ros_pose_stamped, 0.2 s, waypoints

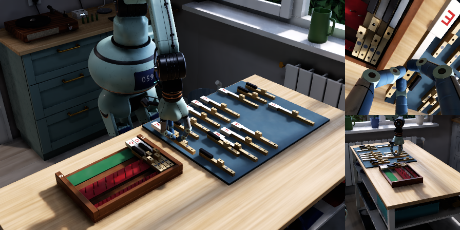R 517 -247 106, -5 8 -100, 0 100 8, 10, tips 0 -3 144, 17 6 146, -17 7 146. Base. Camera 1322 -957 837, -64 56 -52, 66 75 -1
pose: {position: {x: 0.5174, y: -0.2473, z: 0.1062}, orientation: {x: 0.000, y: -0.999, z: -0.038, w: 0.026}}
gripper: {position: 0.0100}
thumb: {thumb_x: 0.0000, thumb_y: -0.0027, thumb_z: 0.1438}
index: {index_x: 0.0169, index_y: 0.0065, index_z: 0.1458}
middle: {middle_x: -0.0168, middle_y: 0.0068, middle_z: 0.1459}
base: {forward: 0.0000, left: 0.0000, turn_left: 0.000}

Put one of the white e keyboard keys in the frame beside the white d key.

pose: {position: {x: 0.5020, y: -0.2963, z: 0.1051}, orientation: {x: 0.003, y: -0.999, z: -0.043, w: 0.033}}
gripper: {position: 0.0000}
index: {index_x: 0.0082, index_y: 0.0047, index_z: 0.1423}
middle: {middle_x: -0.0088, middle_y: 0.0053, middle_z: 0.1428}
